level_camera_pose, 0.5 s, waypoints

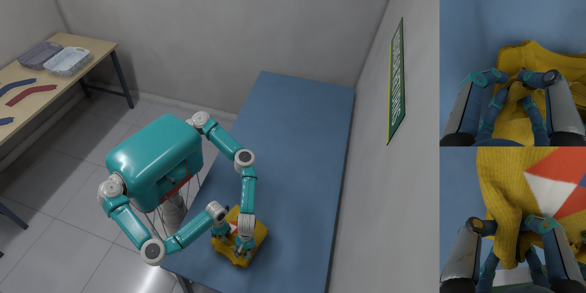R -42 1294 583, 8 100 -4, 35 -6 -94, 17, tips 0 -16 122, 16 0 121, 0 14 121, -12 0 121. L 60 1290 499, -2 98 -18, -94 -9 -33, 22, tips 0 19 123, 16 0 122, 0 -17 122, -18 0 123. Base. Camera 1383, -3 75 66, 100 4 0
R490823396508600496535494406017t500500500i500500500m500500500r500500500 L515823375498598482406491467022t500500500i500500500m500500500r500500500 B500500500

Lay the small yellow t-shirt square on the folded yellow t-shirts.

R488823395509600496535493407041t500490501i517500502m500513502r486500503 L515822373497598481406491468039t500508501i510500501m500490501r492500501
